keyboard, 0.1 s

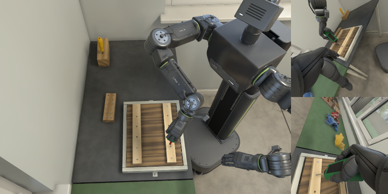R 130 996 431, -12 99 4, -55 -3 -84, 37, tips 9 2 104, 19 50 107, 2 53 108, -13 55 104, -27 45 93. L 370 976 306, 0 100 0, 88 0 -47, 81, tips 13 10 103, 18 -89 104, 3 -90 105, -11 -90 102, -24 -88 86. Base. Camera 1993, 0 84 54, 100 0 0

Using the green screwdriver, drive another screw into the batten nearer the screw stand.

R> a1 r6 x15
